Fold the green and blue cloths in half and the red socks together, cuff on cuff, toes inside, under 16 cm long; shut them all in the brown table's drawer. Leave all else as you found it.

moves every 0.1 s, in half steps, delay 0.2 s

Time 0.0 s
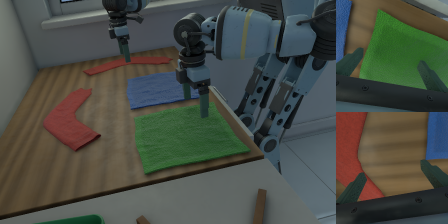C530 R445587520500600500532500405110e489531583 L508596420500600500532500405110e582543395

hold
B499501500
B498504499
B496508498
B494511498
B492515497
B490519496
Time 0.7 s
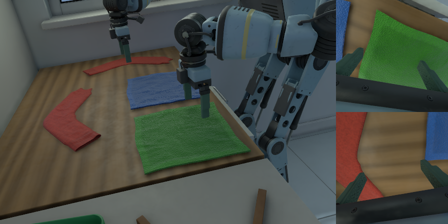C530 R446587519500600500531500405110e492531581 L510596418500600500531500405110e584543393

B489522496
B487524495
B485527494
B484530494
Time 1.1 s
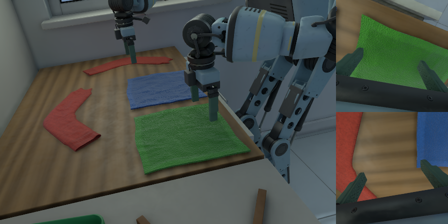C530 R453587514500600500530500405110e500531575 L516596412500600500530500405110e590543386

B483532494
B482534493
B481536493
B481537493
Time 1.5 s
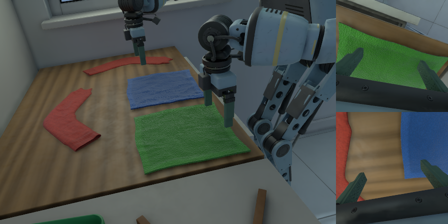C530 R464587506500600500528500404110e513531566 L525596404500600500528500404110e598543375

B480538492
B480538492
B480538492
B480538493
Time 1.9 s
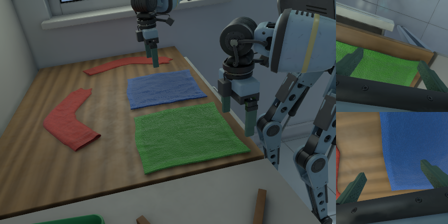C530 R477587496500600500526500403110e527531555 L535596392500600500526500403110e608543362

B481537493
B481536493
B482535493
B483533493
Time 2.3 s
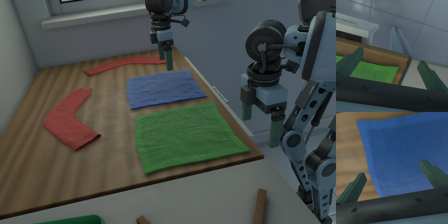C530 R490587486500600500524500403110e541531544 L546596381500600500524500403110e618543349

B484531493
B485528494
B486525495
B488523496
